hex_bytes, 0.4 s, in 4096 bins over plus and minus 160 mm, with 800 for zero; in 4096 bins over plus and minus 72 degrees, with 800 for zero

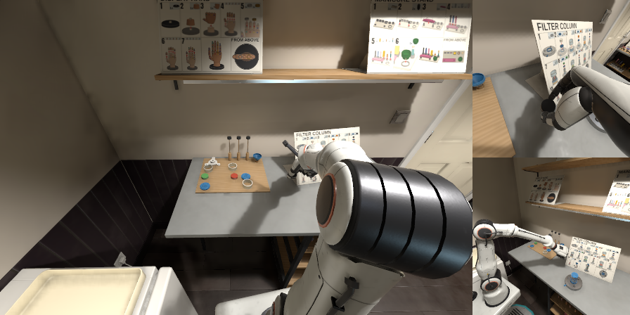R 306 548 638, -22 93 30, 79 -1 61, 22, tips 22 35 177, 21 94 178, 9 64 89, -14 61 80, -31 59 72. Base. Camera 1553, 0 57 82, 100 0 0

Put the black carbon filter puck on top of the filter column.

6238D46F48477FE757F1D800800800800800800800800800800800800800800800800800800
